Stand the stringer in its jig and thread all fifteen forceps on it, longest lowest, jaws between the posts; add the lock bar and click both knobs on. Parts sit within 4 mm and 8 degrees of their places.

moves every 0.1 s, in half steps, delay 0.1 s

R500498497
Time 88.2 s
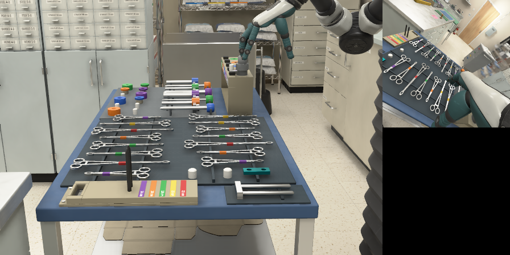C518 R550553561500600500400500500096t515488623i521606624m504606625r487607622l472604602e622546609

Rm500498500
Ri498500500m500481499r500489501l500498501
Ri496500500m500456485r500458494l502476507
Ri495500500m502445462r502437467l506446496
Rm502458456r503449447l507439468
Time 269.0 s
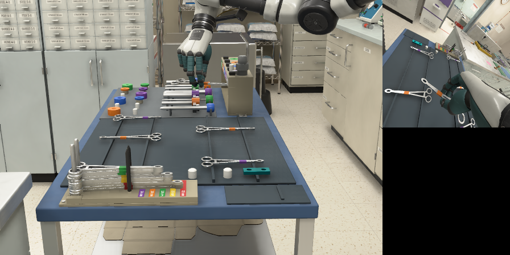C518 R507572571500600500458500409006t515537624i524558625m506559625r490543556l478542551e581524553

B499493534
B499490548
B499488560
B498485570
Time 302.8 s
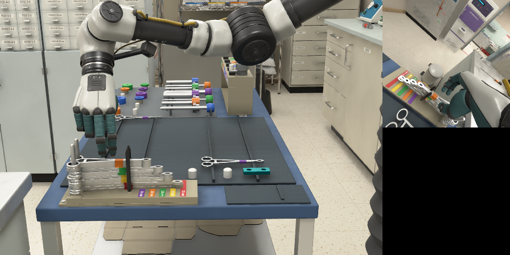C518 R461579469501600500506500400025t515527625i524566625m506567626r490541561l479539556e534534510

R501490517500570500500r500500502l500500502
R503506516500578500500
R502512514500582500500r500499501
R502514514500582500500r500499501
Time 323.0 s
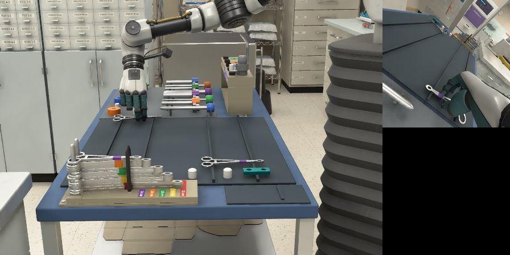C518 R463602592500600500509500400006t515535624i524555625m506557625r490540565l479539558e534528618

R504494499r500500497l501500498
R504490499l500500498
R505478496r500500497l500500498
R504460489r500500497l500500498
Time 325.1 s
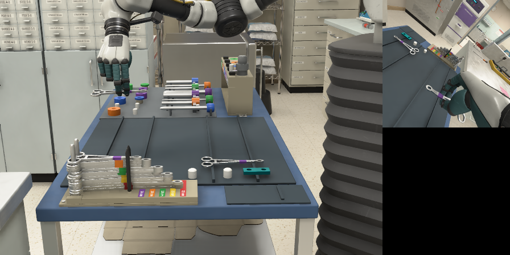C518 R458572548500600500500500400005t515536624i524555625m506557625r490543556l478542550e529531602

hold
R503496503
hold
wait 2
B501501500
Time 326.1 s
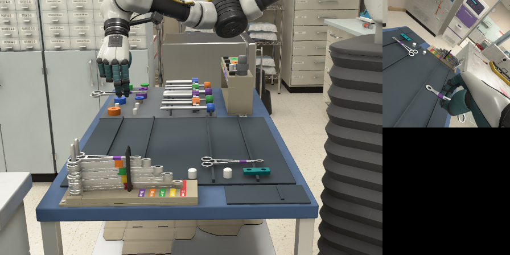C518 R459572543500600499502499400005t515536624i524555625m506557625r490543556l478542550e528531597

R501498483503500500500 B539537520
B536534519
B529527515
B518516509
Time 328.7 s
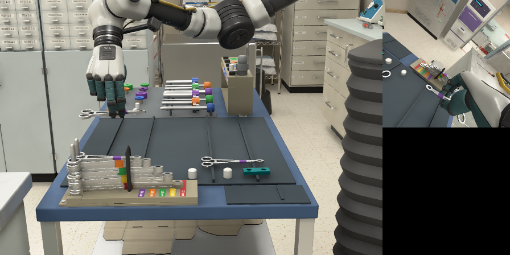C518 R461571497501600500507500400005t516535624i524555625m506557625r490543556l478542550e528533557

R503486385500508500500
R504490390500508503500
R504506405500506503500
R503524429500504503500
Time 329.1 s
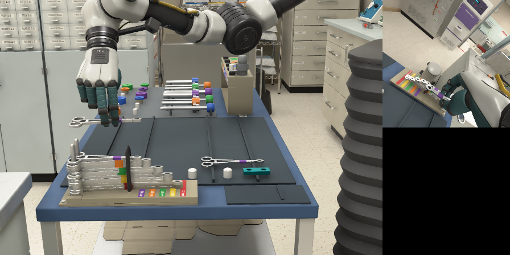C518 R461570476501600500502500400005t516535624i524555625m506557625r490543556l478542550e529533537

R502546459
R503558482500502500500
R505556496
R503540500
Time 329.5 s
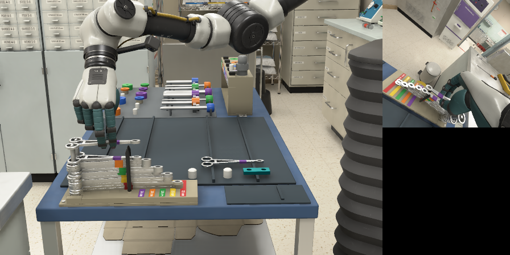C518 R461579469501600500500500400005t516535624i524555625m506557625r490543556l478542550e530531526

R504520502
R504506502
hold
hold
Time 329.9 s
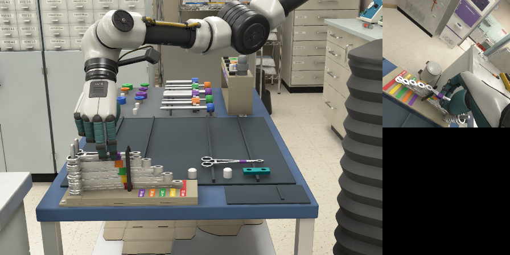C518 R461584469501600500500500400005t516535624i524555625m506557625r490543556l478542550e531532525

hold
Rt501508498i499496499m500497499
Rt500499500i500499500m500499500
Rt500498500i500502500m500502500
Rt500496500i500504500m500504500
R504490502t500493500i501511500m500509500r500499502l500499501
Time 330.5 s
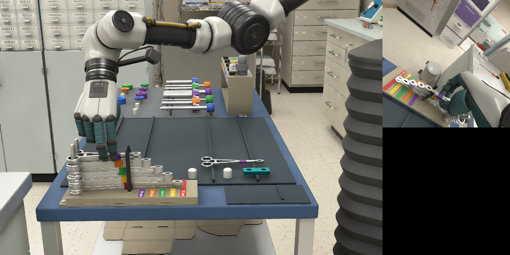C518 R461584469501600500500500400008t516533625i524556625m507557625r490543556l478542550e531532525

R504484502i500509500r500496504l501498505
R508470504t499496500r500499505l500499504
R514456507i499502500r500499503l501499506
R529448515r500501505
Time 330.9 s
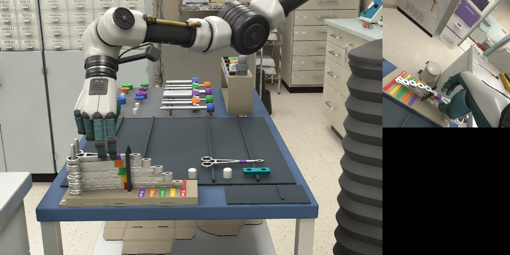C518 R461582469501600500500500400024t516527625i524566625m507566625r490540559l478540554e531532526

R548452525500498500500l501499504
R572468539
R587482547499496498500t500501500r500500502
R600496554499496498500
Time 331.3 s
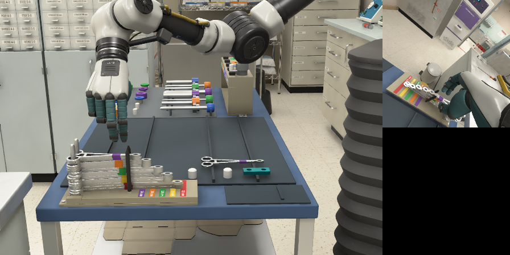C518 R468574473500600500501500400025t515527625i524566625m507566625r490541564l479539559e533540537

R610502559500496500500r500499501
R616514559500496500500r500499501
R618526560499496498500
R614540558499496498500
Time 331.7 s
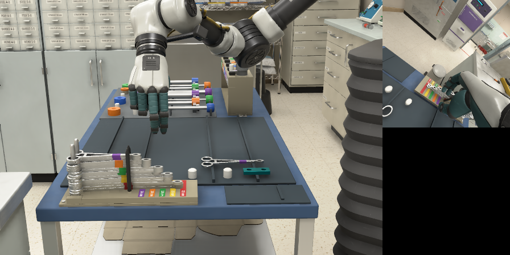C518 R487575483499600500503500400024t515528625i524566625m507566625r490540566l479539559e538545564

R612550558500496497500
R607554556502496499500
R603556554500496500500
R597550549499496498500
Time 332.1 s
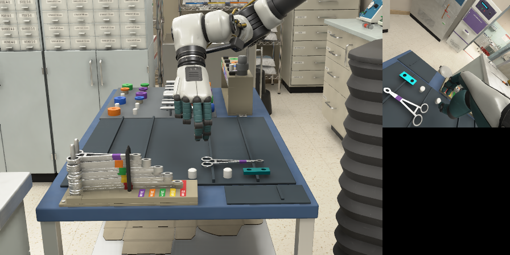C518 R508583494500600500506500400024t515528625i524566625m507566625r490540566l479539559e542537589

R586544543499496498500
R560530528
R536518514
R515508506
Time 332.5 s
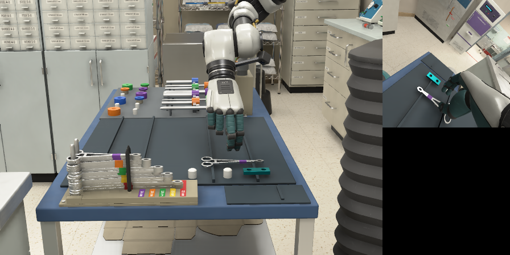C518 R524592503500600499508499400024t515528625i524566625m507566625r490540566l479539559e543526601

R506502500
hold
hold
hold
hold
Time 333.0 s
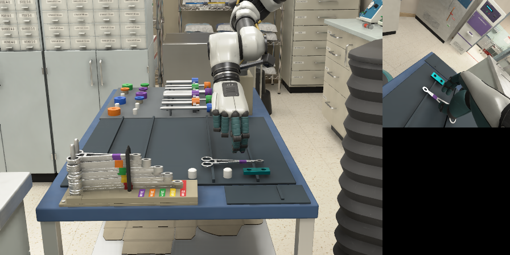C518 R526593504500600499508499400024t515528625i524566625m507566625r490540566l479539559e544525602

R499500496
R499500493
hold
hold
hold
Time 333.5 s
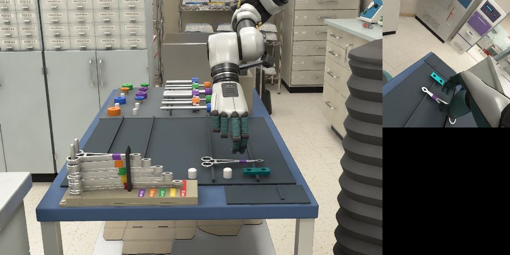C518 R525593503500600499508499400024t515528625i524566625m507566625r490540566l479539559e545527602

R502502499
R502508499
R502522496
R502532496
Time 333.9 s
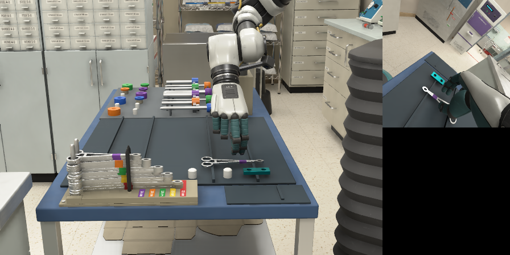C518 R525594503500600499508499400024t515528625i524566625m507566625r490540566l479539559e546529602

R502536496
R502532496
R502522496
R503512497
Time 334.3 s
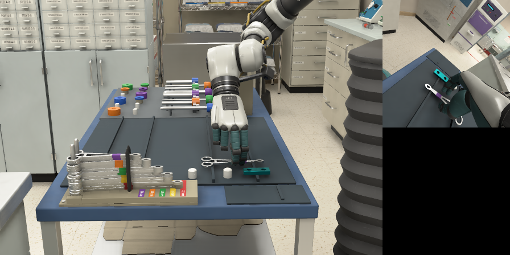C518 R525601503500600500508500400024t515528625i524566625m507566625r490540566l479539559e553540599

hold
hold
hold
Rt500505500i500496500m500495500
hold
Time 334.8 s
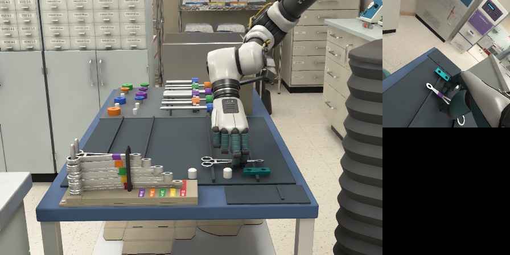C518 R526602503500600499508499400024t515528625i524566625m507566625r490540566l479539559e555542598

Rt500505500i500495500m500495500
Rt500505500i500495500m500495500
Rt500505500i500495500m500495500
Rt500505500i500495500m500495500
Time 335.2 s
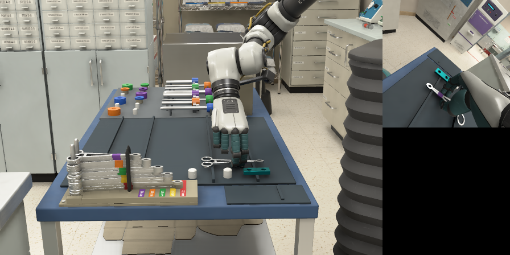C518 R526602503500600500508500400011t515534625i524560625m507560625r490540566l479539559e555542598

Rt500500499i500495500m500499500
Rt500504499i500499500m499498499
Rt501511496i499497498m499495497r500500498l500500499
Rt502517494i498495497m499493496r500500497l500500497
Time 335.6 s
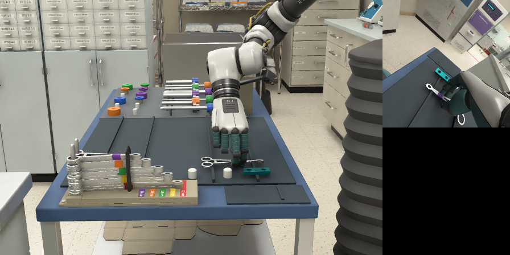C518 R526602503500600500508500400008t515534625i524557626m506558626r490540566l479539559e555542598

Rt502517494i498493497m500492496l501500497
R500494497r500500497
R500488497t501515495r500500497l501501498
R496474498l500500498
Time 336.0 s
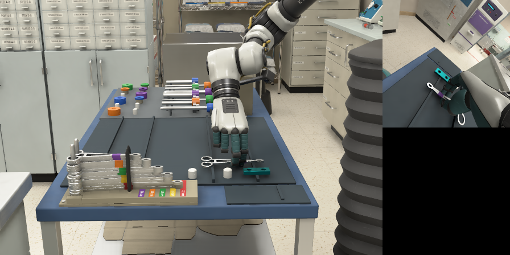C518 R526602503500600500508500400006t516537624i523557625m507557625r490540563l479539556e555542598

R489460499r500500497l500500498
R467448499l500500498
R442444497r500501497l500501498
R412446498
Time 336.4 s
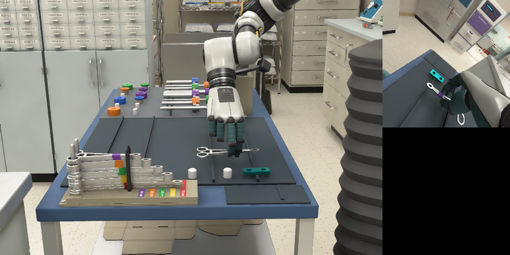C518 R522595503500600499508499400006t516537624i523557625m507557625r490540559l479540553e548533600

R391450498
R377452500r499501499l500501499
R374454499
R375454501
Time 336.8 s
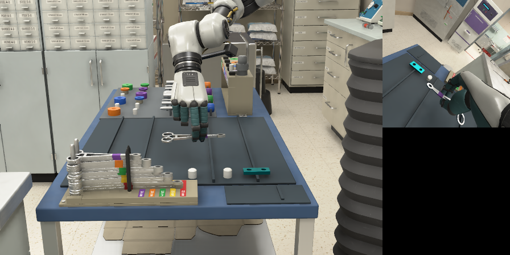C518 R501586503500600500508500400006t516537624i523557625m507557625r490541557l479541552e536520596

R375454501t500515495r500501499l500501499
R377454500
R379456500
R395460500
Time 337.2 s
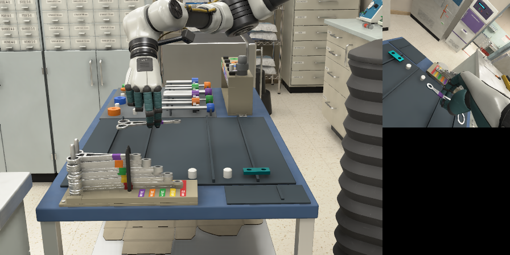C518 R477578504501600499508499400006t515537624i523557625m507557625r490542556l478542551e533530583

R413466500
R442474499
R469484500
hold
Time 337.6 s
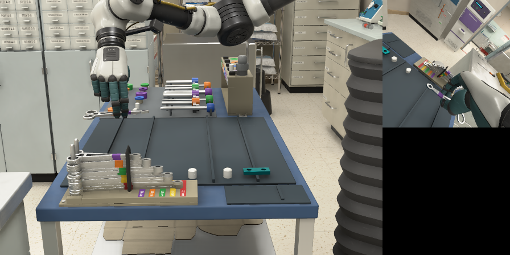C518 R462573503501600499508499400006t515536624i523557625m507557625r490542556l478542551e528532564

R500494503501500502500
hold
hold
R504496499
R505496496
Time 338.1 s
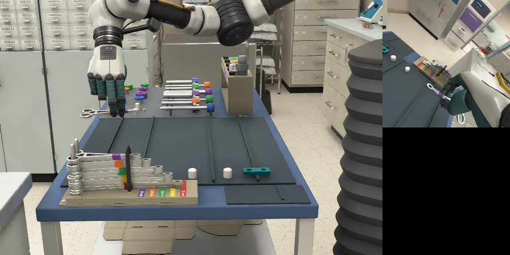C518 R461572504500600500508500400006t515537624i523557625m507557625r490542556l478542551e528532562

R504496492
R502494475
R502490453
R503488426500502500500
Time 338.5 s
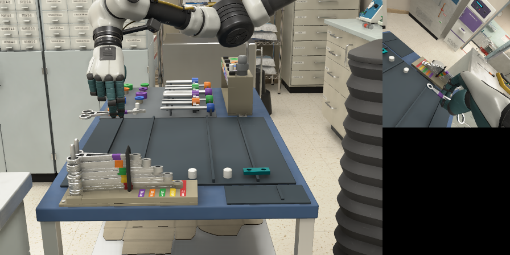C518 R461572501500600500508500400006t515536624i523557625m507557625r490542556l478542551e528532560

R504484405
R503484392501504502500
R504484390
R505496401501504502500
